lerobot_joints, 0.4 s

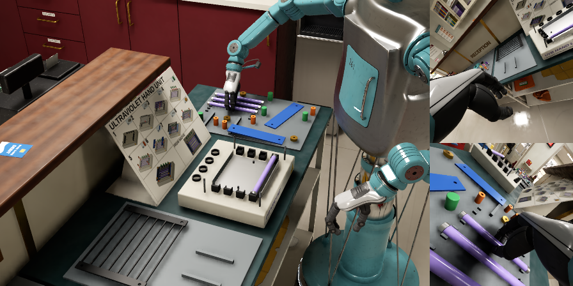R joints 50 70 -89 62 150 -43 -105, 387 -487 23, 0 0 -100, 58 82 0, 12, tips 15 34 125, 24 61 126, 7 61 125. L joints -24 48 36 124 62 -72 -5, 349 441 203, 0 0 -100, -98 18 0, 30, tips 15 -24 124, 23 -69 125, 7 -70 125. Torso joints 361. Base. Camera 845 1267 1070, -18 -81 -56, -97 23 -2
{"right_j1.pos": 50.1, "right_j2.pos": 69.8, "right_j3.pos": -89.1, "right_j4.pos": 62.0, "right_j5.pos": 150.4, "right_j6.pos": -43.0, "right_j7.pos": -105.0, "right_grip.pos": 13, "right_thumb_x.pos": 15.3, "right_thumb_y.pos": 33.6, "right_thumb_z.pos": 124.6, "right_index_x.pos": 23.9, "right_index_y.pos": 60.7, "right_index_z.pos": 125.8, "right_middle_x.pos": 6.6, "right_middle_y.pos": 61.3, "right_middle_z.pos": 125.2, "left_j1.pos": -23.6, "left_j2.pos": 47.6, "left_j3.pos": 36.0, "left_j4.pos": 124.1, "left_j5.pos": 61.7, "left_j6.pos": -72.2, "left_j7.pos": -4.9, "left_grip.pos": 31, "left_thumb_x.pos": 14.8, "left_thumb_y.pos": -24.1, "left_thumb_z.pos": 124.3, "left_index_x.pos": 23.5, "left_index_y.pos": -68.9, "left_index_z.pos": 125.3, "left_middle_x.pos": 6.8, "left_middle_y.pos": -69.6, "left_middle_z.pos": 125.1, "t1.pos": 360.5, "forward.pos": 0.0, "left.pos": 0.0, "turn_left.pos": 0.0}

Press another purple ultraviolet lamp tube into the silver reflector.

{"right_j1.pos": 52.4, "right_j2.pos": 73.3, "right_j3.pos": -89.3, "right_j4.pos": 67.0, "right_j5.pos": 147.4, "right_j6.pos": -42.8, "right_j7.pos": -101.1, "right_grip.pos": 0, "right_thumb_x.pos": 16.2, "right_thumb_y.pos": 47.3, "right_thumb_z.pos": 120.2, "right_index_x.pos": 22.7, "right_index_y.pos": 53.4, "right_index_z.pos": 123.4, "right_middle_x.pos": 6.2, "right_middle_y.pos": 55.9, "right_middle_z.pos": 122.8, "left_j1.pos": -23.6, "left_j2.pos": 47.5, "left_j3.pos": 36.0, "left_j4.pos": 124.2, "left_j5.pos": 61.8, "left_j6.pos": -72.2, "left_j7.pos": -5.0, "left_grip.pos": 31, "left_thumb_x.pos": 15.0, "left_thumb_y.pos": -24.8, "left_thumb_z.pos": 124.2, "left_index_x.pos": 23.4, "left_index_y.pos": -69.1, "left_index_z.pos": 125.2, "left_middle_x.pos": 6.8, "left_middle_y.pos": -69.6, "left_middle_z.pos": 125.1, "t1.pos": 360.5, "forward.pos": -0.1, "left.pos": 0.0, "turn_left.pos": 0.0}
